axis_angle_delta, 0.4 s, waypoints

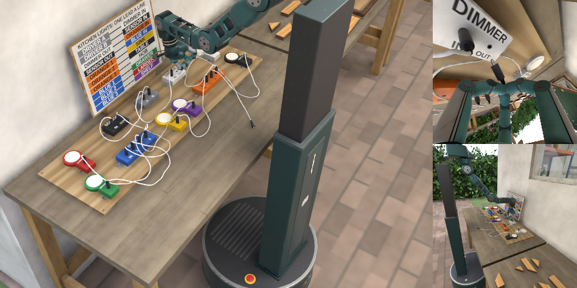R 516 -152 85, -8 -63 -77, 22 -77 60, 0, tips 0 -5 136, 6 4 137, -7 4 138. Base. Camera -622 1167 1346, 42 -56 -71, -80 -61 1

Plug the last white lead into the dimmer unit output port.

position: 0.0 0.0 0.0; rotation: 0.67 -0.17 -0.73 0.2; gripper: 0.5; thumb: 0.0 1.2 -0.9; index: -1.8 -1.0 -1.6; middle: 1.8 -1.0 -1.6
base: 0.0 0.0 0.0
